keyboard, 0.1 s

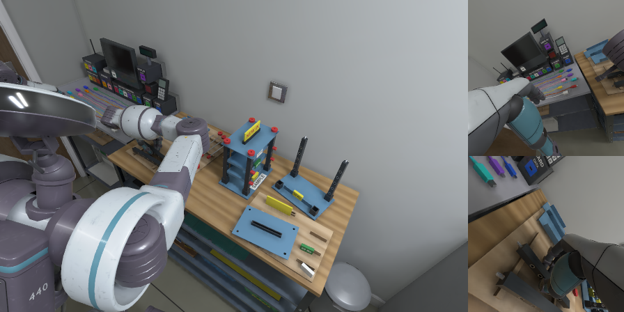R -371 854 965, 35 88 -31, 63 2 77, 17, tips 22 39 153, 34 77 154, 9 76 155. L -776 648 963, 0 100 -1, -26 -1 -97, 119, tips 21 14 152, 30 -130 154, 6 -130 154. Base. Camera 890, 3 67 74, 100 -5 0

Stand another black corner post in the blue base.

R> x2 thumb 0 -2 0 index 0 -1 0 middle -1 4 0
